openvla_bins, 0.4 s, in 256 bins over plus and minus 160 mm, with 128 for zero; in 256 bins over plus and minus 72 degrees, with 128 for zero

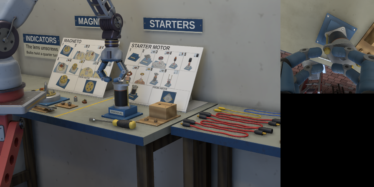R -117 -49 1988, 2 99 14, 98 1 -22, 16, tips 18 -16 130, 18 16 131, -18 15 130, -18 -16 130. Base. Camera 573, -4 -97 -24

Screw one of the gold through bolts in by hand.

139 127 131 125 48 108 33 128 128 128 128 128 128 128 128 128 128 128 128 128 128 128
